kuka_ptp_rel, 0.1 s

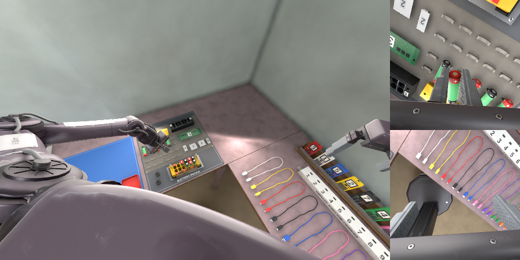R joints -19 129 25 116 -73 33 137, 417 -324 1256, 0 0 -100, 0 -100 0, 110. L joints 37 70 -75 101 -37 -24 -9, 431 324 898, 30 -7 -95, -87 39 -30, 17. Torso joints 907. Base. Head 20 54. Camera 123 26 1608, 54 20 -81, 34 -94 0

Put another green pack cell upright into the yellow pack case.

L: PTP_REL {A1 -3.07, A2 2.33, A3 0.05, A4 2.51, A5 6.97, A6 2.00, A7 3.95}
L: GRIP(10.3)
